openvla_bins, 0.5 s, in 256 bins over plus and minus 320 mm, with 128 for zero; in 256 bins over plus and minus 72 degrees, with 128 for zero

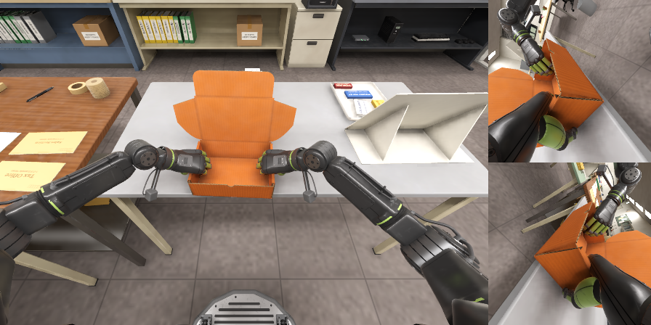R 94 32 707, 4 20 98, -100 -5 5, 7, tips 15 40 124, 21 60 125, 4 63 124, -12 63 121, -27 64 109. L -159 31 708, -3 19 98, -100 1 -3, 7, tips 15 -36 123, 21 -56 125, 4 -59 123, -12 -61 121, -27 -63 109. Base. Head 0 50. Camera 1363, 0 -64 -77

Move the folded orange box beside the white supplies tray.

128 131 133 135 127 127 0 128 127 128 128 129 128 128 128 128 128 128 128 128 128 128 128 132 131 135 127 127 0 129 128 128 128 128 128 128 128 128 128 128 128 128 128 128 128 128 128 128 128
